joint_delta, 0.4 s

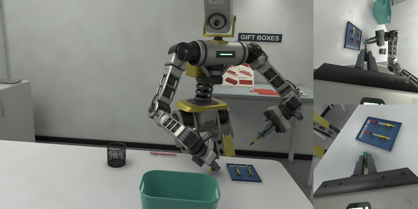R joints 13 28 -3 77 -107 97 -96, 401 -239 28, -7 71 -70, 100 10 0, 11. L joints 34 34 -55 102 -94 46 -163, 415 -19 144, 10 -86 -50, -37 -50 78, 10. Torso joints 421. Base. Camera 1198 -893 528, -87 42 -25, 43 90 3

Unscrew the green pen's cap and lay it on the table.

R500501495486495490486489 L500500500500500500500490 B500500500
